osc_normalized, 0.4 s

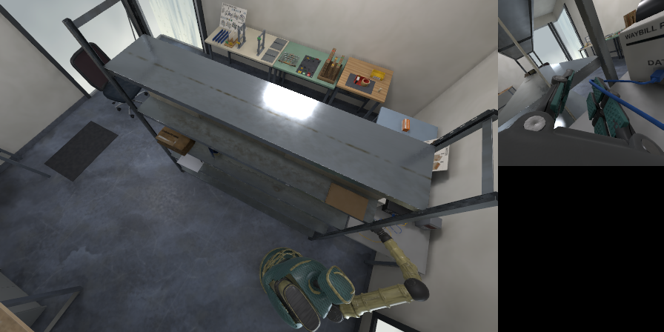R 795 52 103, 11 99 -6, 71 -12 -69, 35. Base. Camera -221 441 1776, 26 33 -91, 80 -60 2

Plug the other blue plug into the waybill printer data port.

[-0.334, -0.089, -0.038, -0.115, -0.552, 0.509, 0.39, 0.000, 0.000, 0.000]
